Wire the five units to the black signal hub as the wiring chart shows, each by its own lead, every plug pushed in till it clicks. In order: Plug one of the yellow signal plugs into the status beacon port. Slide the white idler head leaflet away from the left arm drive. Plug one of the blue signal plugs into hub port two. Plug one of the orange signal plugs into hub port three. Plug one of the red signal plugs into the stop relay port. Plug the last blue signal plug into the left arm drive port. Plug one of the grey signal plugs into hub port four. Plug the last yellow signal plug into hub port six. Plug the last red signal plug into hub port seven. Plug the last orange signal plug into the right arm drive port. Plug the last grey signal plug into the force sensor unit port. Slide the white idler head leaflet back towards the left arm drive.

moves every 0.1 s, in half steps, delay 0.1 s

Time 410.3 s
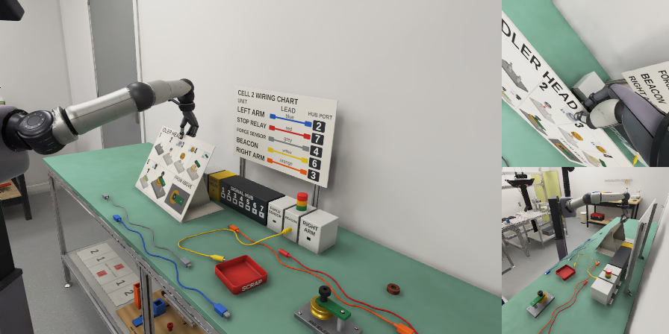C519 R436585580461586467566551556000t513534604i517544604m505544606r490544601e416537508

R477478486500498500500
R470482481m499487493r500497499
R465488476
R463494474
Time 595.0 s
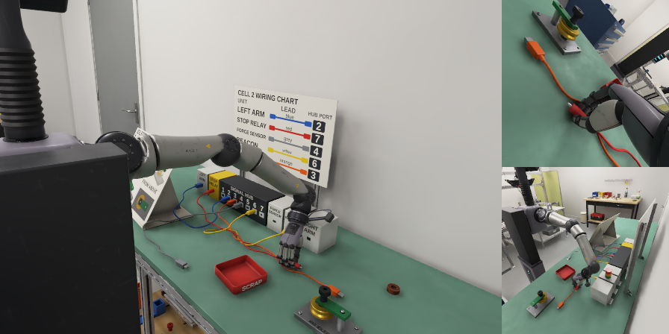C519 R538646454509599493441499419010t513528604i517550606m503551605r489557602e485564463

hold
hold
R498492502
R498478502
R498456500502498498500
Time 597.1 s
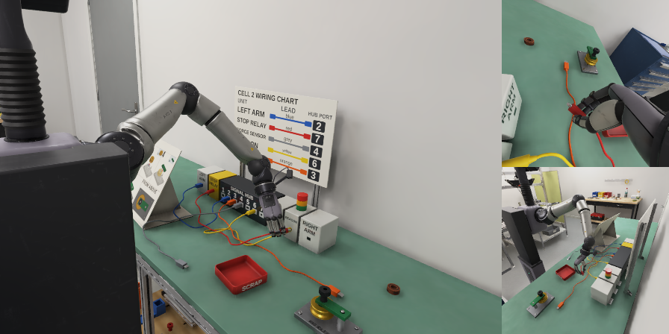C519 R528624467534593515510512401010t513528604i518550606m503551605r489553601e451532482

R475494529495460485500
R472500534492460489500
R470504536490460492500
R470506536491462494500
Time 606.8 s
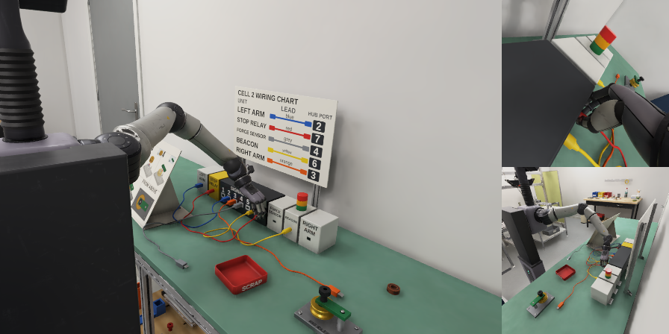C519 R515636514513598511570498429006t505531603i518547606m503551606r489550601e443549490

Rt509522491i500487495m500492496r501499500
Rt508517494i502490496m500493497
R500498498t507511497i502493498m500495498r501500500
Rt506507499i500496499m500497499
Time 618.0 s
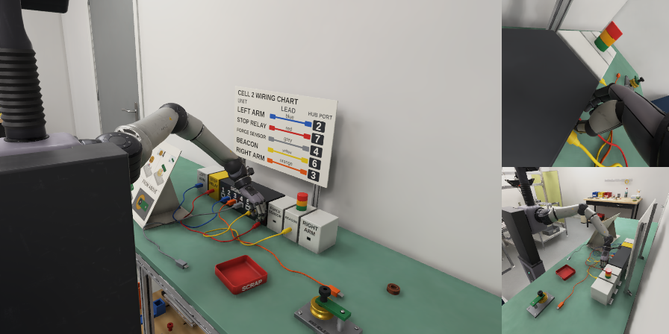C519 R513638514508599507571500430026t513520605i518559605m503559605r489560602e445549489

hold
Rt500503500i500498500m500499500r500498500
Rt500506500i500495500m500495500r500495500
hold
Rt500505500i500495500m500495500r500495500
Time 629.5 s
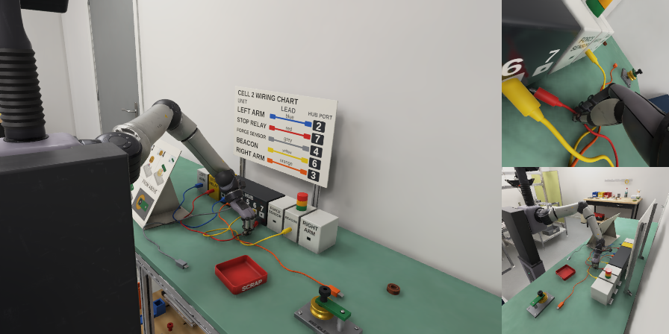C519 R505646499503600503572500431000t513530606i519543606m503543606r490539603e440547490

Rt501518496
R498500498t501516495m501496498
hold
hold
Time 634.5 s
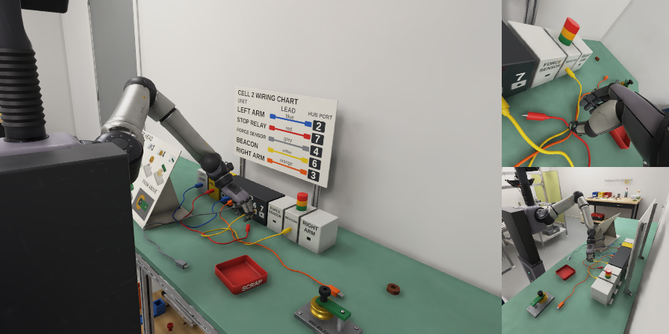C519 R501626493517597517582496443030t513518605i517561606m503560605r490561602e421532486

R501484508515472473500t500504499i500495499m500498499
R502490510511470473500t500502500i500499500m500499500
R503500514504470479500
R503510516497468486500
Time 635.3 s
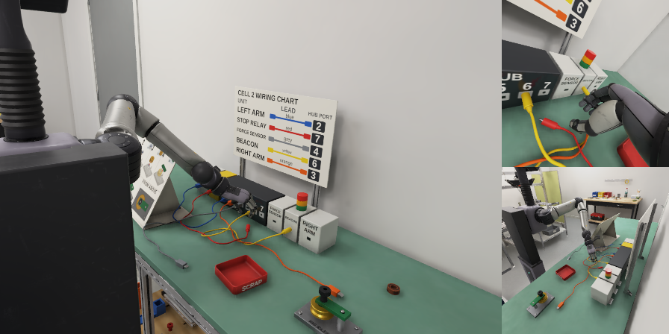C519 R503627498522594525596484476027t513520605i517559606m503559605r490559602e413543488

R510506510478480524500
R510506510480482524500
R507506507484486521500
R505502505489490516500
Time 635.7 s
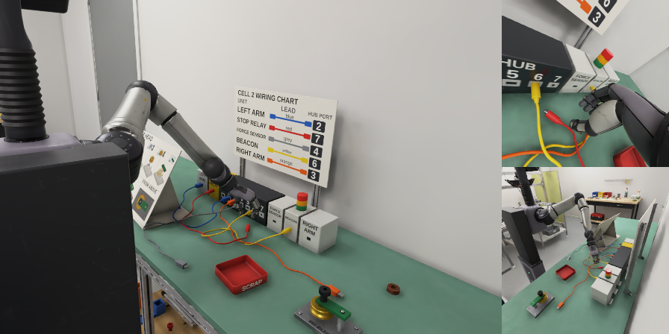C519 R504628500507599515599495488027t513520605i517559606m503559605r490559602e425534487

R502500502494494509500
hold
hold
R498500500
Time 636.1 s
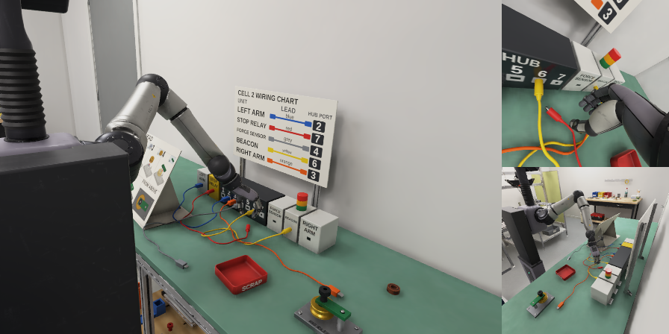C519 R505629500501599511600500491027t513520605i517559606m503559605r490559602e433529485

R499510506
R500524512
R501542518500502500500
R501554524
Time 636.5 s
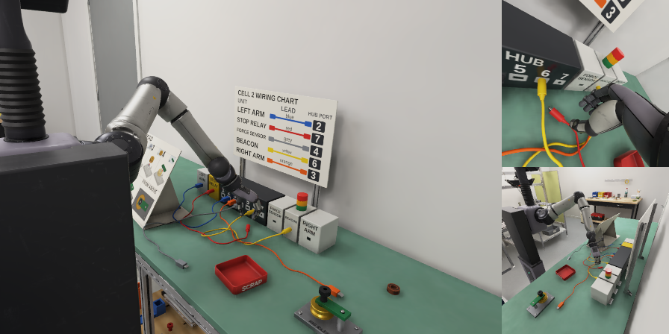C519 R505633502501599512600500491027t513520605i517559606m503559605r490559602e433533486

R500556520500502500500
R499550514500502500500
R499542506
R498534502
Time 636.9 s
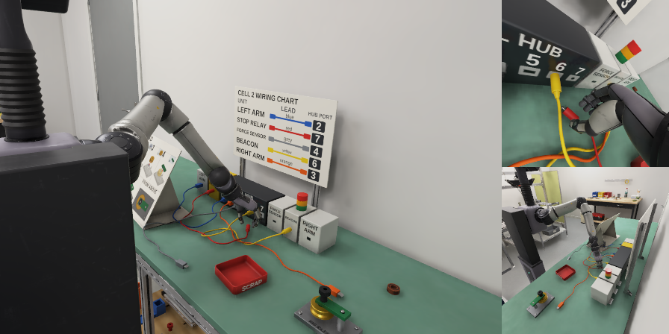C519 R505642506501599511599500490027t513520605i517559606m503559605r490559602e434542490

R500526500
R498518500
hold
hold
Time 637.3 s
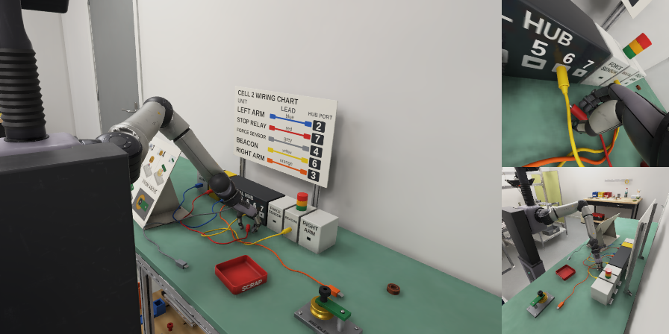C519 R505646506501599511599500490026t513520605i517559606m503559605r490559602e434546490

hold
hold
R500502498
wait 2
R498502498t500506500i500494500m500496501r500495500
hold
Rt500506499i500493499m500495500r500495500
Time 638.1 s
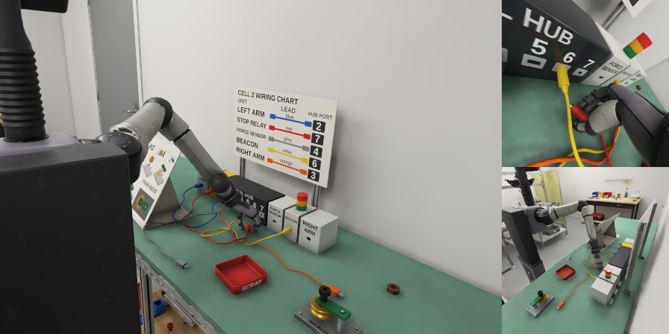C519 R505646506502599511599500490020t513523605i517555606m504557606r490556602e434546491

Rt500506500i500493500m500494500r500495500
Rt500505500i500494500r500495500
Rt500499500i501500500m500495500r500495500
Ri500501499m500494500r500495500
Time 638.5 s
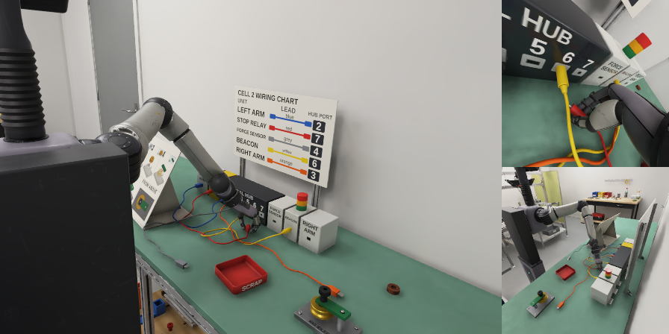C519 R505646506502599511599499490013t513526605i518551606m504553606r490550602e434546491

Rm500494500r500495500
R496504501r500495500
Rm500494500r500495500
Rt500508498i500497499m500498499r500499500
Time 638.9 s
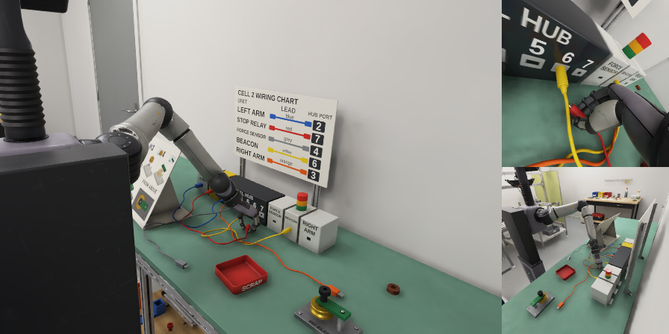C519 R505646505502599511599499490014t513524605i518552605m504550606r490545602e434546491

R496504501t501515496i500493498m500497498
Rt501519494i500491497m500496498
Rm500495498r500499499
Ri499491497r500498499
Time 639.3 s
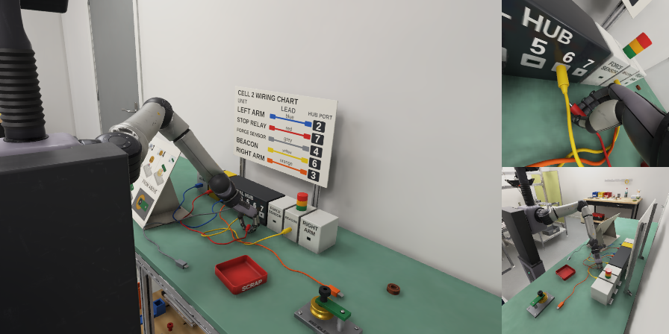C519 R505646506502599511599500490010t513528604i518551605m504550605r490545602e434546491

Rm500494498r500497499
Ri499490497
hold
hold
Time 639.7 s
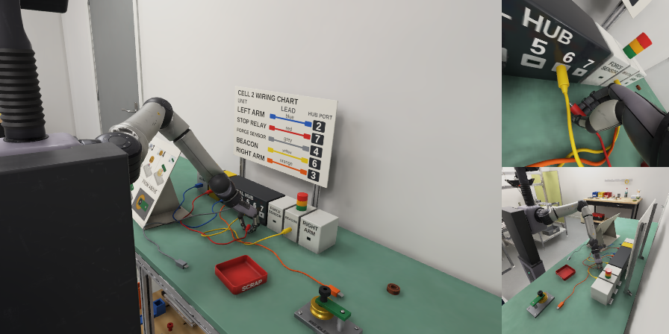C519 R505646506501599511599500490010t513528604i517550605m503550605r489544602e434546491

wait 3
R496492499
R498482498
R498460498
R500444498
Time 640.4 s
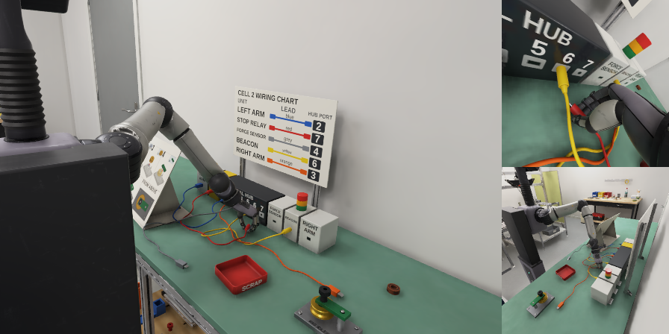C519 R505645506501599511599500490010t513528604i517550605m503549605r489544602e434543490

R498432498504504497500
R497434496505508495500
R495442497508514490500
R493454497512520488500
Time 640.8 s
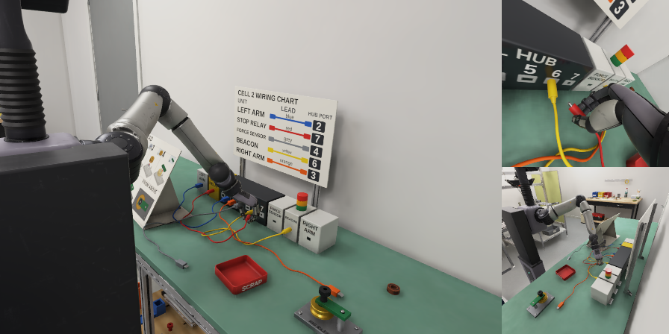C519 R505635506503599513599499488010t513528604i517550605m503549605r489544602e433536488

R491464496517524485500
R491472496519528484500
R491474496521528484500
R493478495521528484500
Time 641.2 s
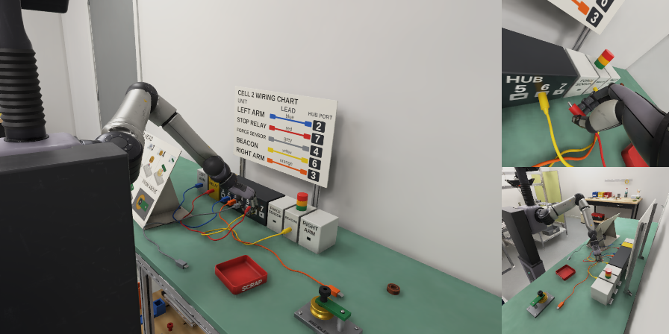C519 R504627505515596522596492472010t513528604i517550605m503549605r489544602e421537488

R493482495522526486500
R493486497518522488500
R495492497515516493500
R496496499509512496500
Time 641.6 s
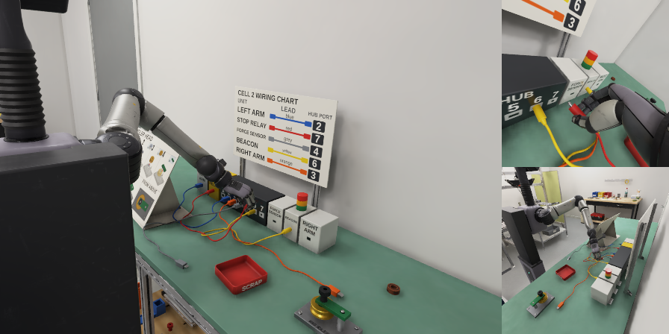C519 R503624505525592530590489458010t513528604i517550605m503549605r489544602e414540488

R498500498
hold
hold
hold
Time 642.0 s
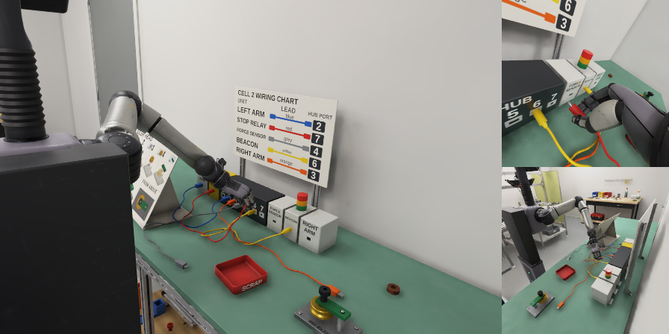C519 R503624505529590532587489453010t513528604i517550605m503549605r489544602e412542488

R502498500497504505500
R505498503494508509500
R511500506489512516500
R516502509486518521500
R518504511482520526500
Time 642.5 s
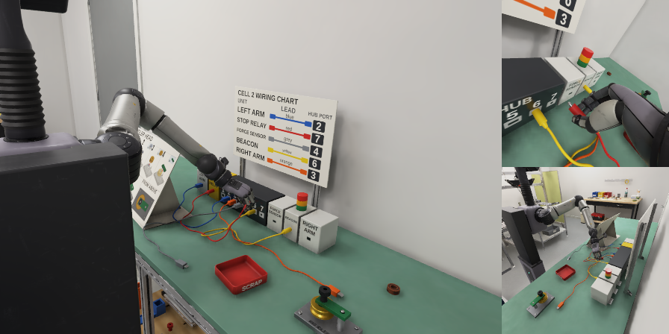C519 R504624506525593528586492449010t513528604i517550605m503549605r489544602e417539488

R519504513480522526500e583482499
R516508511482520524500e577496500
R514514510485518519500e565510502
R512526508490512512500e548524505
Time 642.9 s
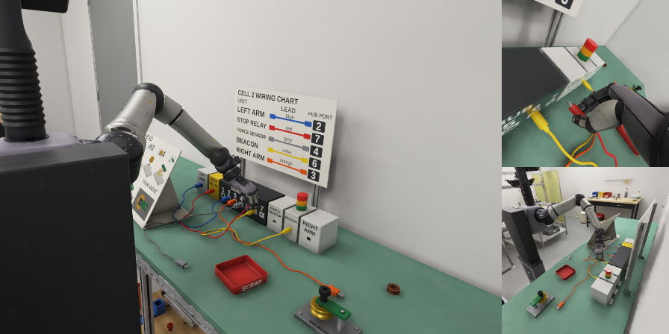C519 R507626508512598513579499438010t513528604i517550605m503549605r489544602e433536488

R507536507
R505544505498502502500
R505544503
R505538503
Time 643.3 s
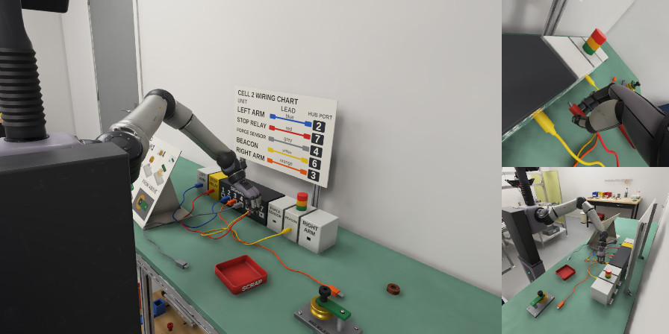C519 R509633509508599509576500435010t513528604i517550605m503549605r489544602e437542489

R502528502500500500500
hold
hold
hold
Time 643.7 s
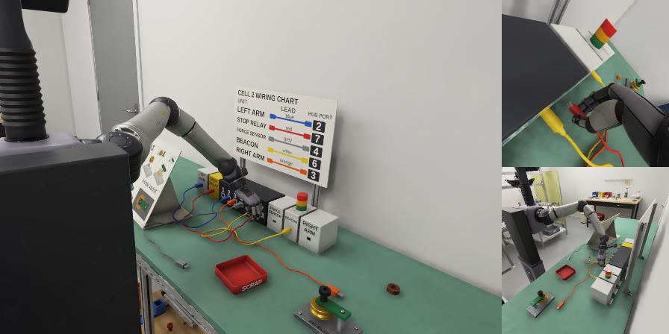C519 R510638510508599509576499435010t513528604i517550605m503549605r489544602e438545490

hold
R500498500502500498500
R503498504503498495500
R505498505
R507498507
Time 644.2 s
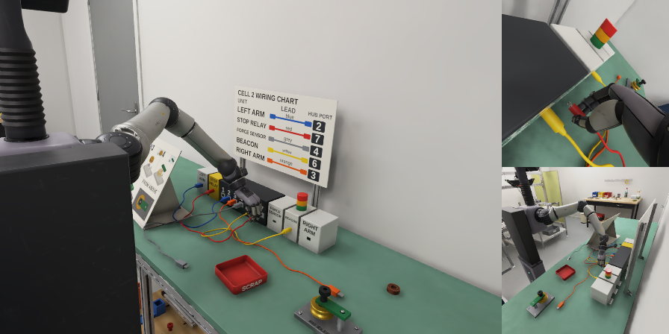C519 R510638510510599510576499435010t513528604i517550605m503549605r489544602e438546490

R507498507
R507498507
R507498505
R505498505
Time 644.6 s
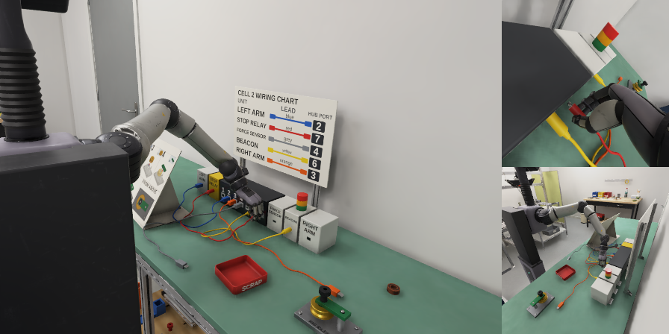C519 R511638512510599510577499436010t513528604i517550605m503549605r489544602e439547490

R505498503
R505498503
R505498503
R505498505
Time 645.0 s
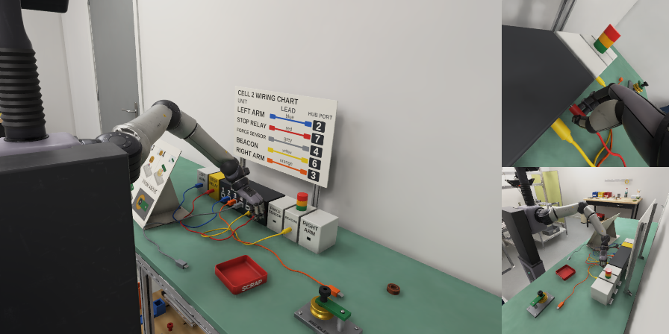C519 R512638512510599510576499436010t513528604i517550605m503549605r489544602e440547490

R505498505t501518494m500494498
R505498507
R505498507
R498498498
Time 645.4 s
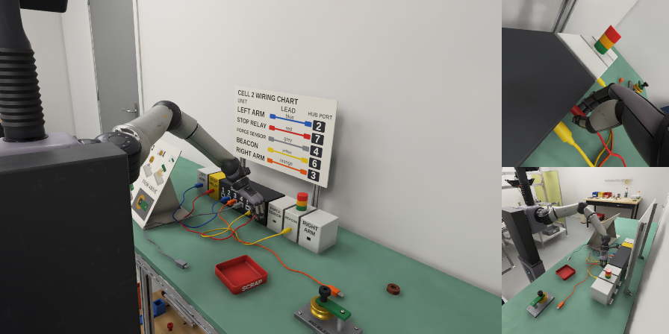C519 R513638513510599510576499436010t512528604i517550605m503549606r489544602e441548490

hold
hold
Ri500489496m501493497r501497499
hold
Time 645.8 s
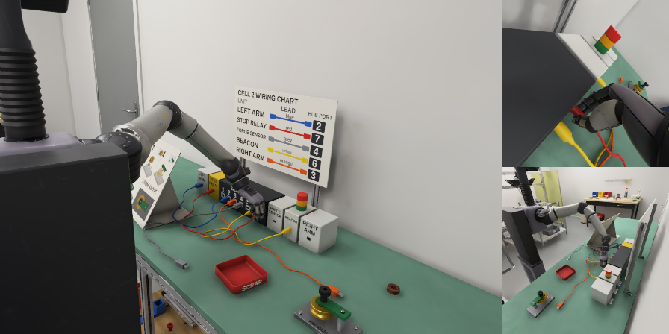C519 R513638513510599510577499436009t513528605i517550605m503549606r489544602e440548490

hold
R500498500t502525490i499485495m501491496r500497498
R501498504502500500500t503529486i499483493m501490495r500496498
Rt503530486
R503500506i500482492m500490495
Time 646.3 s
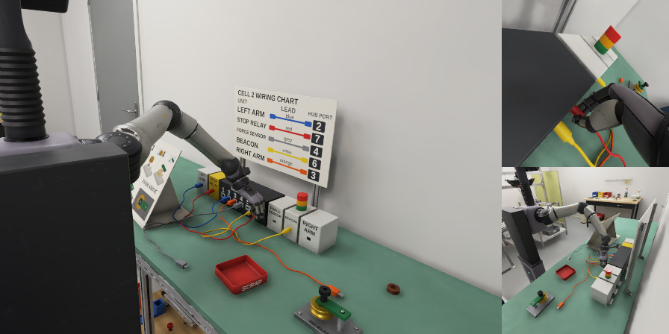C519 R513638513510599511577499436009t513528605i516550605m504549606r489544602e440548490

R505500507
R507500507
R509498506
R500500500500500500500
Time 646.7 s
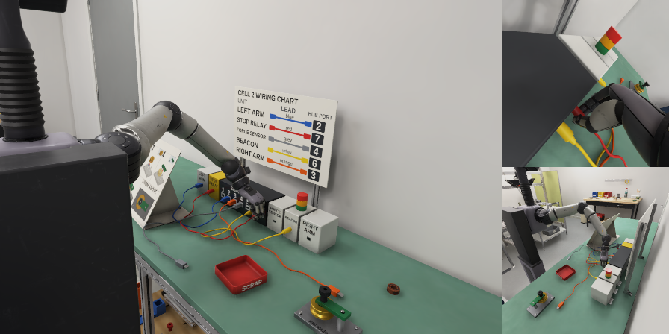C519 R513638514510599511576499436008t512528605i513549605m502548606r489543602e441548490

R500500498
hold
hold
hold
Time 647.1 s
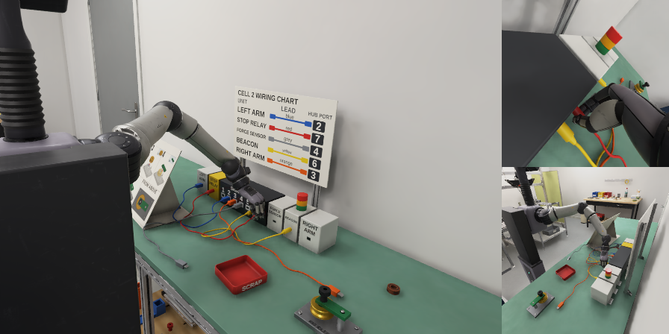C519 R513638514510599511577499436008t512528605i513550605m502548606r489542601e441548490

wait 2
R504500499
R506500501500502498500
R509500502
R511500506
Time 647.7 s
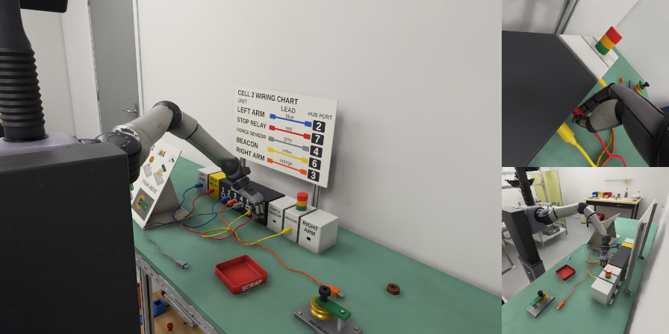C519 R513638514511599511576499435008t512528605i513549605m502548606r489543602e441549490

R512500508
R512500510
R512498512
R515498514
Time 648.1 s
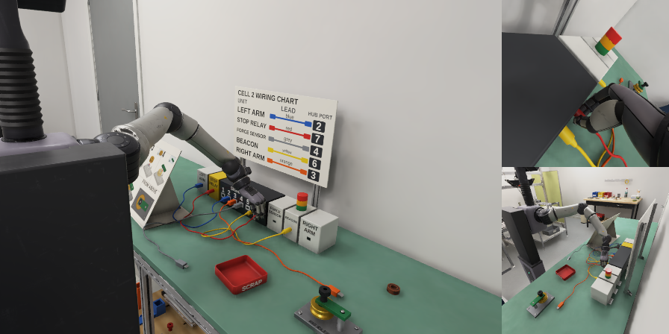C519 R514638514511599510576499435009t510528604i513549605m502548606r489543602e442549490

R515500514
R513500514
R515500515
R517500517
